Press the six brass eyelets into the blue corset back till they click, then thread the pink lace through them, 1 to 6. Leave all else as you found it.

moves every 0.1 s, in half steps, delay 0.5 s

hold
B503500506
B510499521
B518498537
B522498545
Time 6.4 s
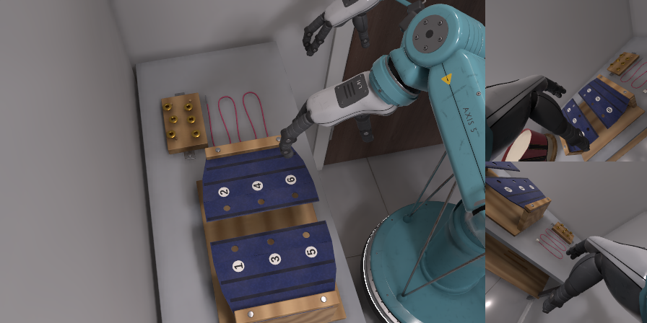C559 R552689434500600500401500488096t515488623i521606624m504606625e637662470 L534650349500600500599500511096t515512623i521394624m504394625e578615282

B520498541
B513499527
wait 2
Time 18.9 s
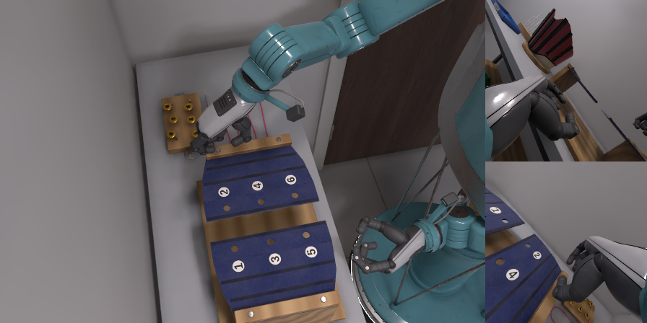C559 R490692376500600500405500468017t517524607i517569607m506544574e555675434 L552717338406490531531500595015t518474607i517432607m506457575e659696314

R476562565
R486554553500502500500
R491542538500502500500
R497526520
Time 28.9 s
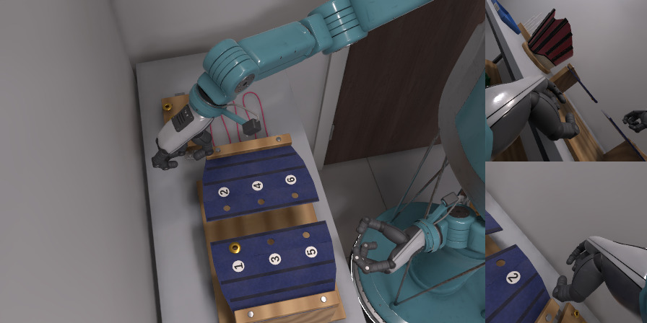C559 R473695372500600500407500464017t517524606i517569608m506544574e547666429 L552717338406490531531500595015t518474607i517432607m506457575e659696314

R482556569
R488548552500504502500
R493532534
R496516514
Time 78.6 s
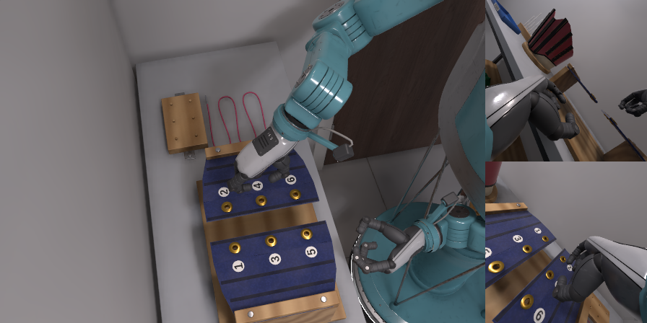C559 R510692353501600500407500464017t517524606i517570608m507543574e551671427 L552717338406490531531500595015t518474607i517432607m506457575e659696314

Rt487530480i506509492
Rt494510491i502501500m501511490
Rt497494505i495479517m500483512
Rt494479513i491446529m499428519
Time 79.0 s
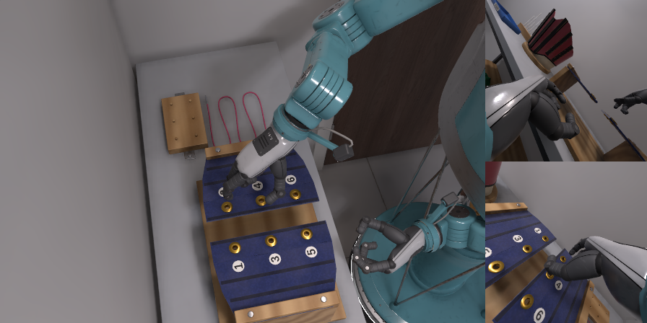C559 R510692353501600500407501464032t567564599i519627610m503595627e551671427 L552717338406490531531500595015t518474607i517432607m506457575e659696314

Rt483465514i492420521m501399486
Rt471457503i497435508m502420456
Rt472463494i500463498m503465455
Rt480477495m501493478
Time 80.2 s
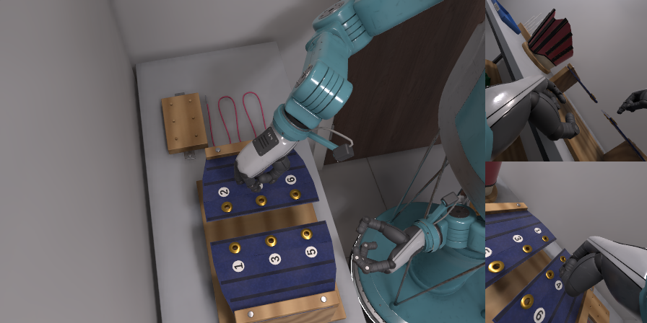C559 R510692353501600500407500464000t523546582i516553626m506544575e551671427 L552717338406490531531500595015t518474607i517432607m506457575e659696314

R500524500
R502528502
R504534502
R504540502i499503501
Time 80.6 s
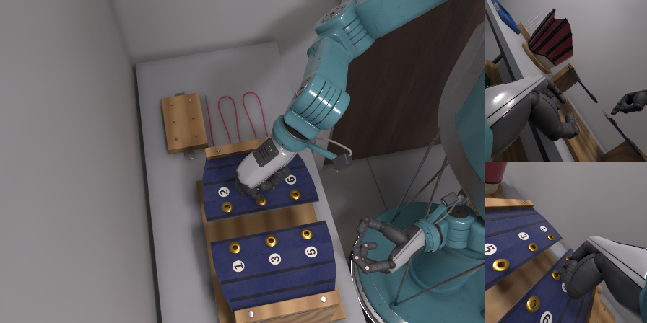C559 R510698351501600500408501461000t521545580i518548625m506544575e553673427 L552717338406490531531500595015t518474607i517432607m506457575e659696314

R506542502i499505502
Ri499506502
R508532504
R508516504i498509503
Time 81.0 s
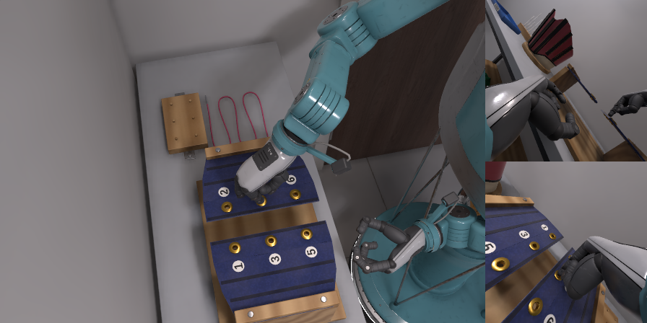C559 R509699350499600499408498461000t521544580i518545624m506544575e553674427 L553717338406489531531500595015t518474607i517432607m506457575e659696314

R508500504
R506484502
R492478498i499506502
R472480495i499500500
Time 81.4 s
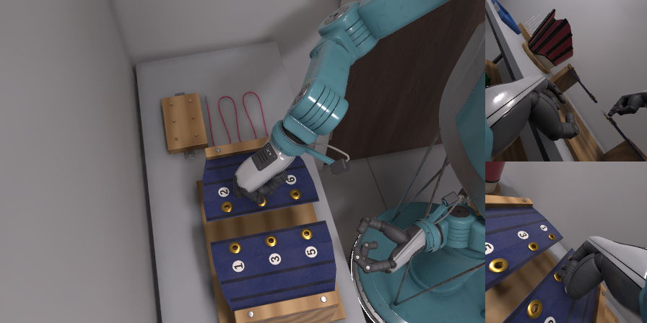C559 R509700350498600498408498461000t521544580i518543623m506544575e553674427 L553717338406489531531500595015t518474607i517432607m506457575e659696314

R454490492i500497499e480476489
R442494488i501496499
R444498488
R454502490
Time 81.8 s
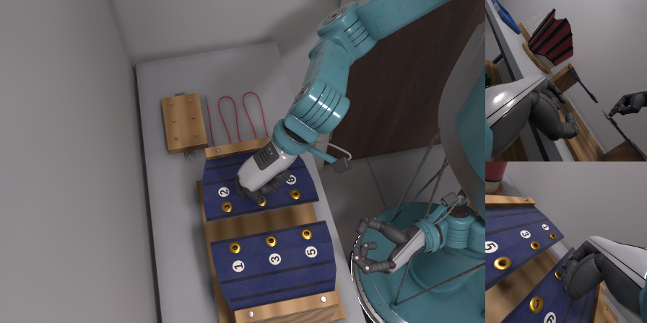C559 R510698351500600500408500461000t521544580i517551625m506544575e552673426 L552717338406490531531500595015t518474607i517432607m506457575e659696314

R470508493
R484516497
R494522500
R498526500
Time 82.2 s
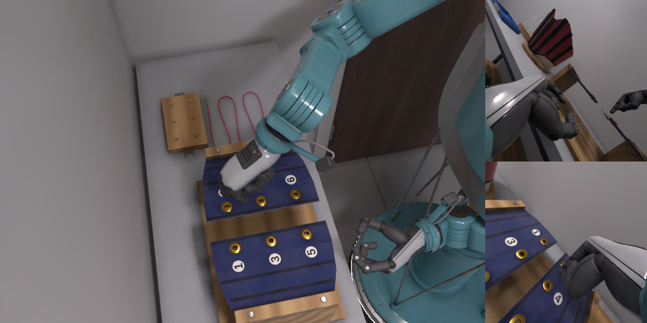C559 R501696349501600500408501461000t521544580i517549625m506544575e549669424 L552717338406490531531500595015t518474607i517432607m506457575e659696314

R500524500
R502528502
R502534502
R504540502i499504501
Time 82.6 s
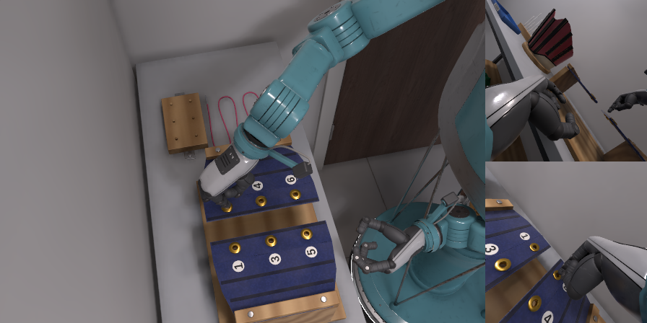C559 R494697348501600500408501461000t521544580i517548625m506544575e548667421 L552717338406490531531500595015t518474607i517432607m506457575e659696314

R506542504
Ri499505502
R506532504i498509503
R508516504
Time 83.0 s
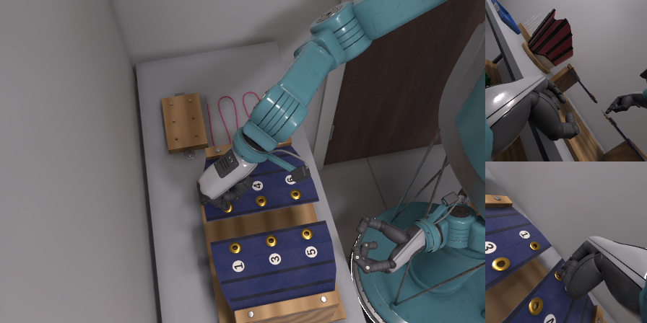C559 R493699347499600499408499461000t521544580i518545623m506544575e549669421 L553717338406489531531500595015t518474607i517432607m506457575e659696314

R508500504i498507502
R504484502i498508502
R504476490
R507480468i499503501
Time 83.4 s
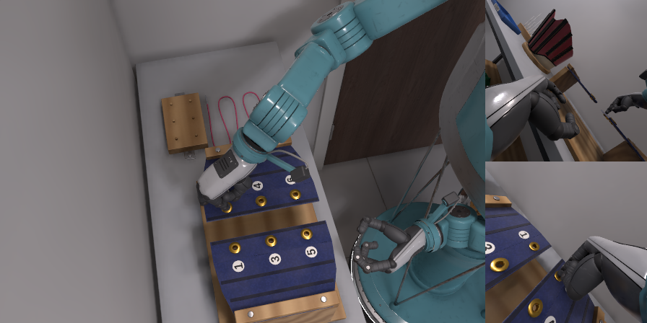C559 R493700347498600498408498461000t521543580i518543623m506544575e549669421 L553717338406489531531500595015t518474607i517432607m506457575e659696314

R512492446i500501500
R514496429i500499500
R514496429
R512500440
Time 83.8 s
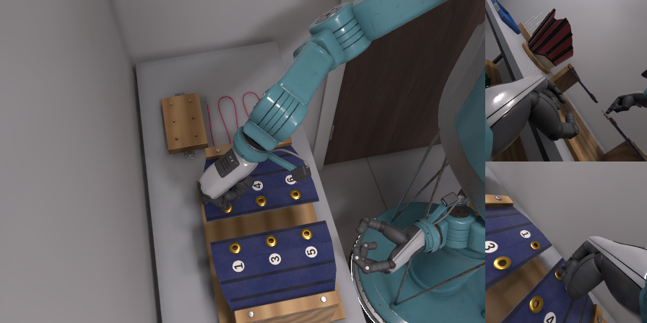C559 R494697347500600500408500461000t521544580i517548625m506544575e548668420 L552718338406490531531500595015t518474607i517432607m506457575e659696314

R509508458
R505518476
R502524492
R502526498e502504506
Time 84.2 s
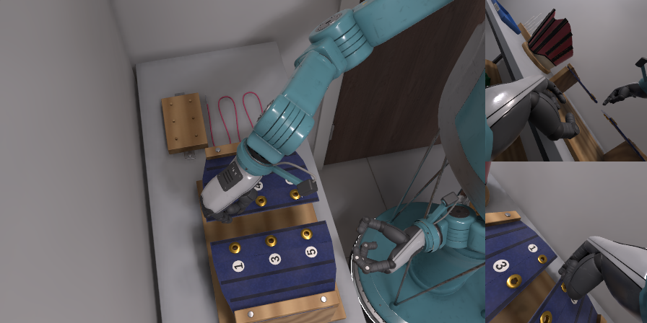C559 R496695336501600500408501461000t521544580i517549625m506544575e548665409 L552717338406490531531500595015t518474607i517432607m506457575e659696314

R500524500e502504506
R502528502
R502534502
R504540502
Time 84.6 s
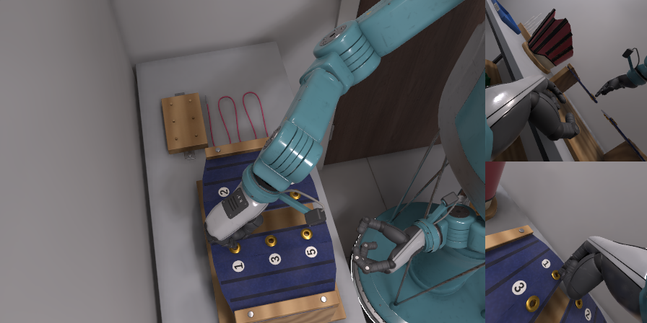C559 R498698328501600500408501461000t521544580i517548625m506544575e549665403 L552717338406490531531500595015t518474607i517432607m506457575e659696314

R506542502
Ri499505502
R510532504i499506502
R510516504i499507503
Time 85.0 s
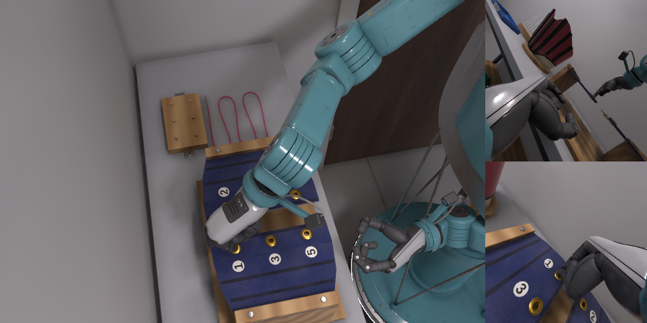C559 R497699328499600499408499461000t521544580i518546624m506544575e549665404 L552717338406489531531500595015t518474607i517432607m506457575e659696314

R508500502i499507502
R504484502i499506502
R512478502i499505502
R528480507i500500501
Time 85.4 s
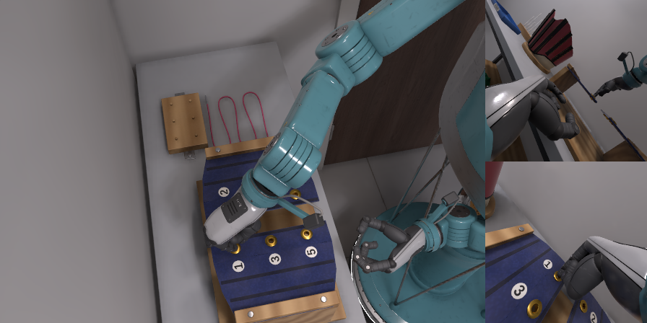C559 R497699328498600498408498461000t521544580i518543623m506544575e549665404 L553717338406489531531500595015t518474607i517432607m506457575e659696314

R544492510i501497499
R554496512i500497499
R556500510i500498499
R548502508
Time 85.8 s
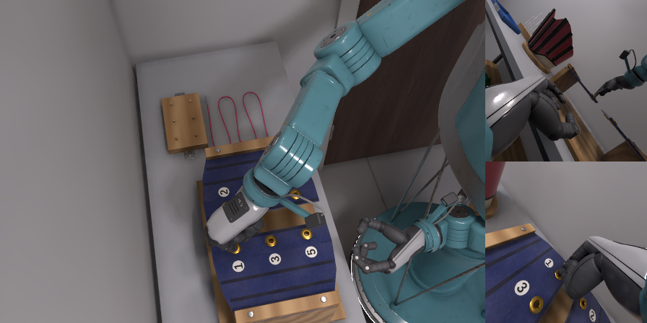C559 R498698328500600500408500461000t521544580i517550625m506544575e549665404 L552718338406490531531500595015t518474607i517432607m506457575e659696314

R532510507i500499500
R518518503
R506522502e502504508
R502524500
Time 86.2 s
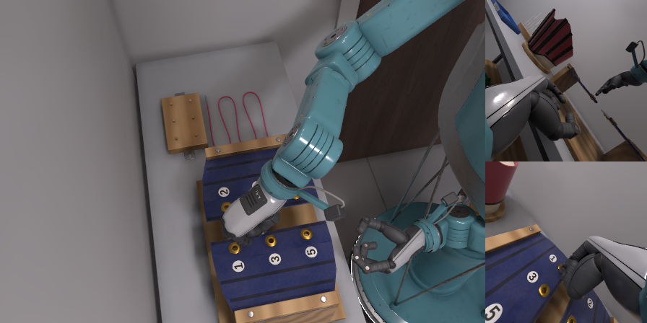C559 R508695330500600500408500461000t521544580i517549625m506544575e551669408 L552717338406490531531500595015t518474607i517432607m506457575e659696314

R500524500
R500528502i500501500
R502534502
R504540502
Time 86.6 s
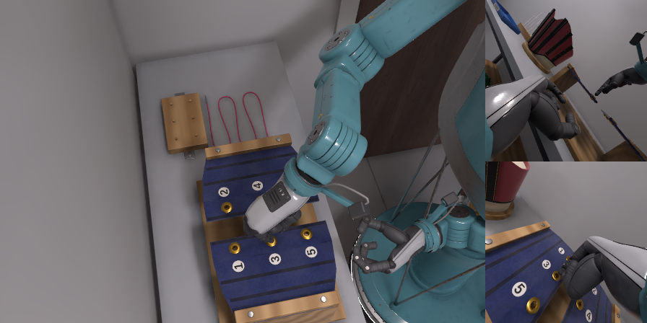C559 R514698331500600500408500461000t521544580i517548625m506544575e553671409 L552717338406490531531500595015t518474607i517432607m506457575e659696314

R504540502i499506502
R506540502i499508503
R506532502
R508516502
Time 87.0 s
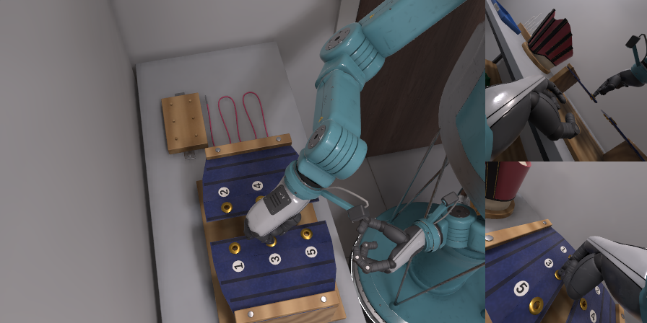C559 R513699331499600499408499461000t521544580i518545623m506544575e553672410 L552717338406489531531500595015t518474607i517432607m506457575e659696314

R506500502i499507502
R504484502i499507502
R512478502
R528480505i500499500
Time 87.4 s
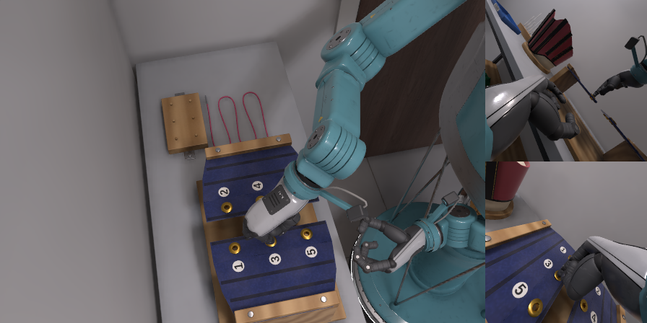C559 R513700331498600498408498461000t521543580i518543623m506544575e553672410 L553717338406489531531500595015t518474607i517432607m506457575e659696314

R544492510i500496499
R554496512
R546498510
R526498505
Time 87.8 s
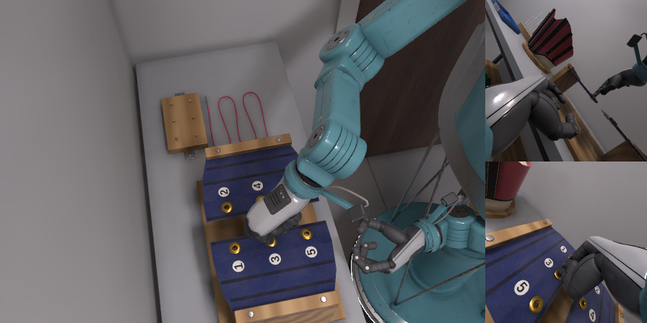C559 R514697331500600500408500461000t521544580i517551625m506544575e553671409 L552717338406490531531500595015t518474607i517432607m506457575e659696314

hold
hold
hold
R514504502
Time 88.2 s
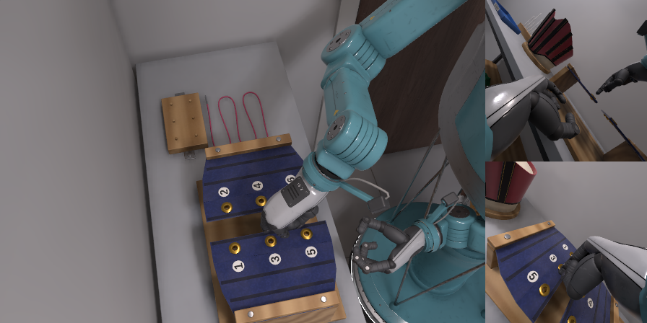C559 R522695333500600500408500461000t521544580i517548625m506544575e554673411 L552717338406490531531500595015t518474607i517432607m506457575e659696314

R528508505e504506508
R524514505
R512520502
R504524500
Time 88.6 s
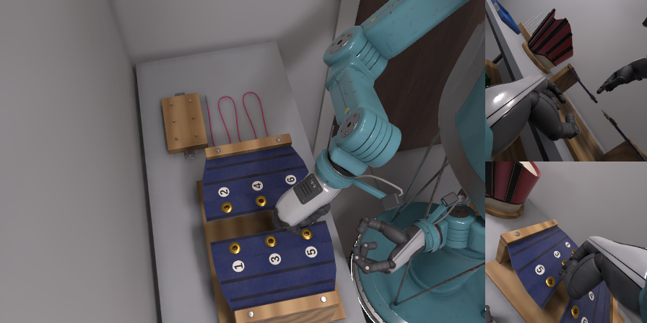C559 R525695334500600500408500461000t521544580i517548624m506544575e555674411 L552717338406490531531500595015t518474607i517432607m506457575e659696314

R500524500
R500526502
R500532502
R502536502i500503501
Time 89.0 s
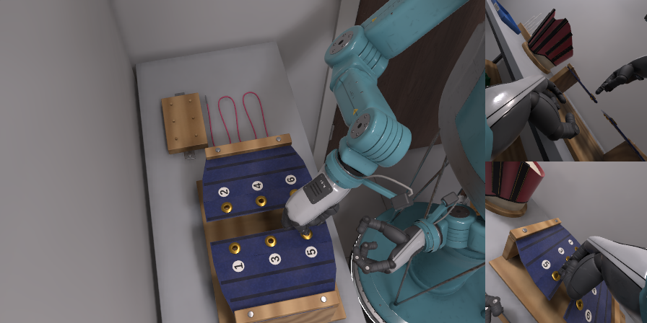C559 R529698334500600500408500461000t521544580i517548624m506544575e556676412 L552717338406490531531500595015t518474607i517432607m506457575e659696314

R504540504
R508542504
R508538504i499508503
R508524504i498508503
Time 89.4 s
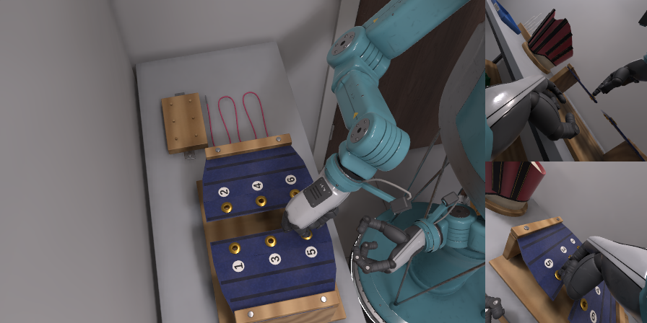C559 R529699334499600499408499461000t521544580i518545624m506544575e557677413 L552717338406489531531500595015t518474607i517432607m506457575e659695314

R508508502i498509503
R506492502i498507502
R500480506i499506502
R495478522i499503501
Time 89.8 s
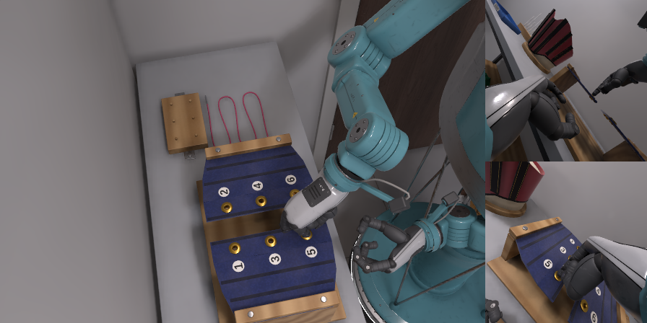C559 R528700334499600498408498461000t521544580i518543623m506544575e557677413 L553717338406489531531500595015t518474607i517432607m506457575e659696314

R492486544i500498499
R486494565i501496499
R485496573e494500568
R486500565
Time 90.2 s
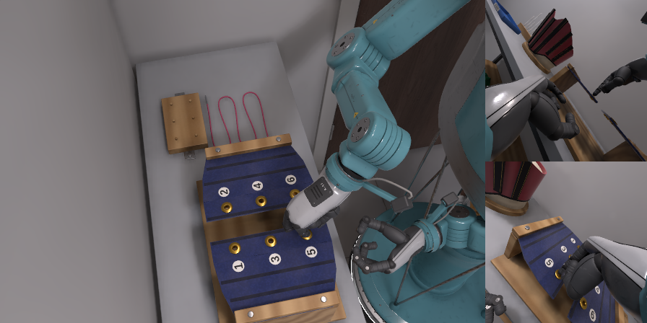C559 R529698335500600500408500461000t521544580i517551625m506544575e557676412 L552717338406490531531500595015t518474607i517432607m506457575e659696314

R490504552
R493514532
R497522516
R498524504
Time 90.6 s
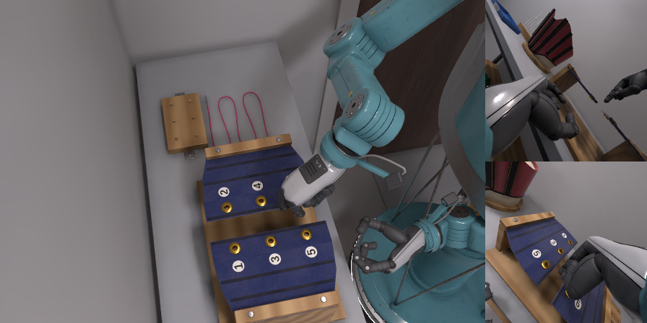C559 R527695346500600500408500461000t521544580i517549625m506544575e556677423 L552717338406490531531500595015t518474607i517432607m506457575e659696314

R500524500
R500526500
R502532500
R504536502i499503501
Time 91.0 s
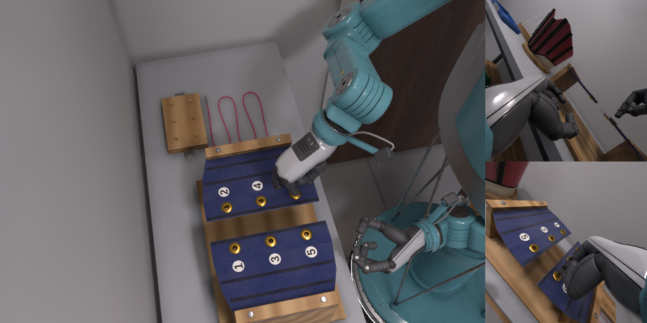C559 R526698354500600500408500461000t521544580i517548625m506544575e557677431 L552717338406490531531500595015t518474607i517432607m506457575e659696314

R506540502
R508542502
R510538502i499506502
R510524502506498496500i498507502
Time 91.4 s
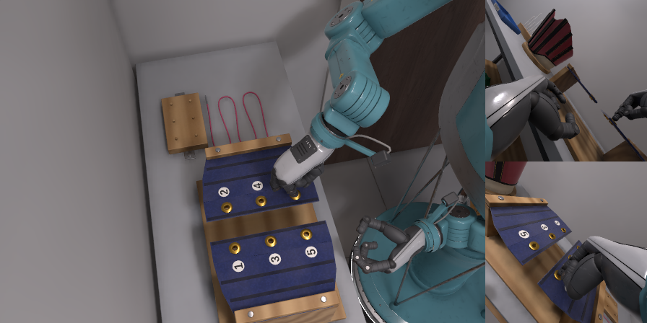C559 R525699354499600499408498461000t521544580i518544623m506544575e558678432 L553717338406489531531500595015t518474607i517432607m506457575e659695314

R510508502
R506492502i499506502
R500478500502500498500i499507502
R476470499500502500500i499505502
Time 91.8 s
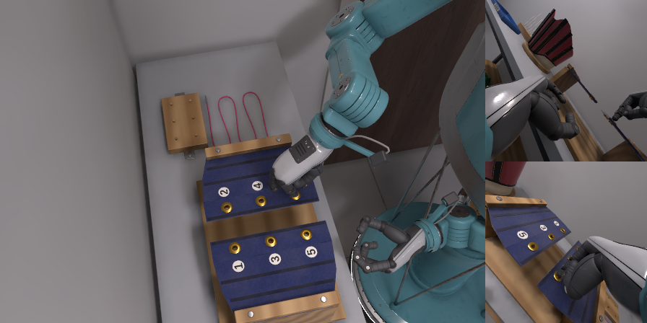C559 R524700354498600498408497461000t521544580i518543623m506544575e558678432 L553717338406489531531500595015t518474607i517432607m506457575e659695314

R452474498500504500500i500501500
R440480496i500499500e474474491
R444484496500502500500e476474491
R454486498500502500500i500499500
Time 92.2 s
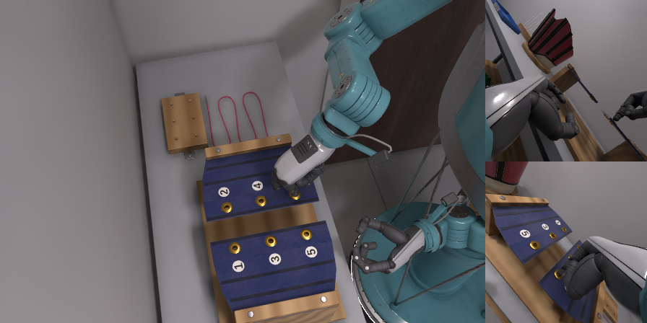C559 R525698354500600500408500461000t521544580i517548624m506544575e557678431 L552717338406490531531500595015t518474607i517432607m506457575e659696314

R464488499500504500500
R480494499
hold
hold
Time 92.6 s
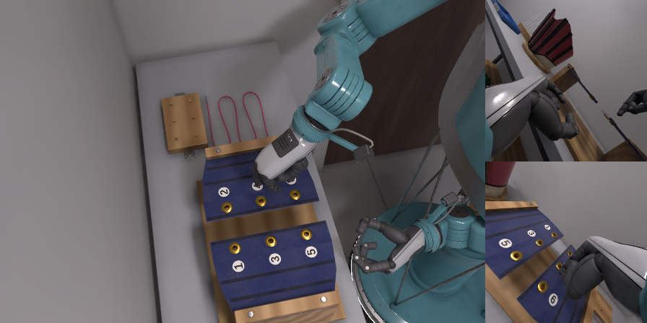C559 R515693353500600500407500462000t521544580i517549625m506544575e552673429 L552717338406490531531500595015t518474607i517432607m506457575e659696314

R500500500
hold
Rt500500502i499503501
Rt500499515i498517504
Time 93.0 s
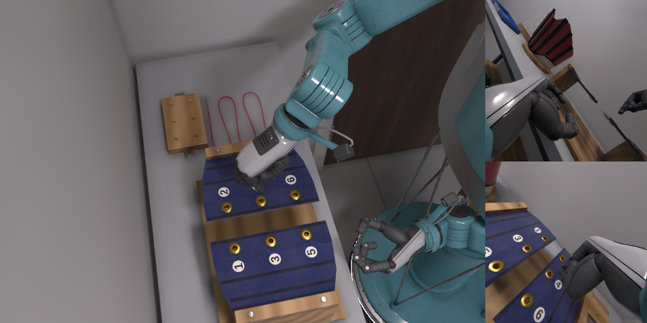C559 R510691353500600500407500464000t521544580i517548625m506544575e551671427 L552717338406490531531500595015t518474607i517432607m506457575e659696314

Rt497483537i497537504
Rt495455541i499545500
Rt495449526i499540495
Rt498462507i501524495
Rt499481498
hold
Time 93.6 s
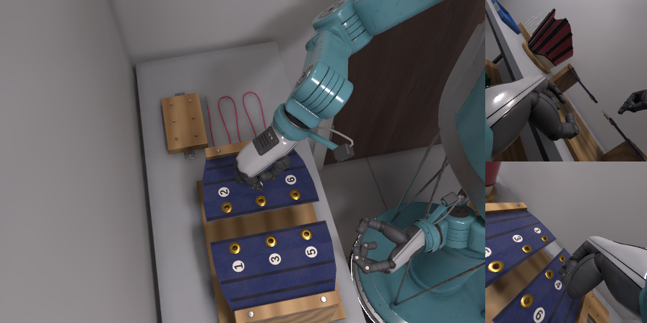C559 R510691353500600500407500464000t521544585i516553626m506544575e551671427 L552717338406490531531500595015t518474607i517432607m506457575e659696314

hold
hold
R485500537500504500500t500509501i500495502
R471498573500510500500t500511501i500489502
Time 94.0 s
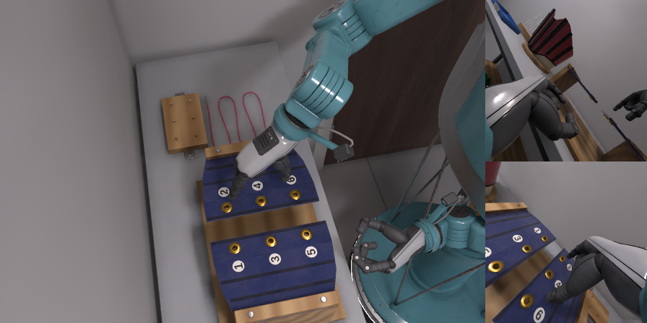C559 R510691353500600500407500464063t516496625i515602625m506544575e551671427 L552717338406490531531500595015t518474607i517432607m506457575e659696314

R461498593500514500500t500512500i500488501
R459498595500516500500t500509497i499488496
R459502595500516500500t500510491i500490491
R459506595500514500500t500513484i500488484e512488570
